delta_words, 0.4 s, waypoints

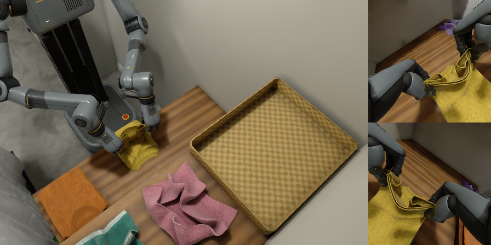R -245 1108 510, 3 98 18, 72 11 -69, 0, tips 16 37 124, 24 52 125, 6 51 124, -13 47 120. L -138 1111 598, -22 97 -1, -51 -11 85, 0, tips 16 -35 125, 24 -52 125, 6 -51 126, -13 -48 121. Base. Camera 2010, 2 87 49, 100 -2 0

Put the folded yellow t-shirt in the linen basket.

R right 11 down 28 near 14 tipaway 2 tipleft 2 open 1t504521492i499485494m500495498r500500500 L right 10 down 28 near 14 tipaway 2 tipleft 2 close 1t503473490i499515494m500509496r500500500 B500500500
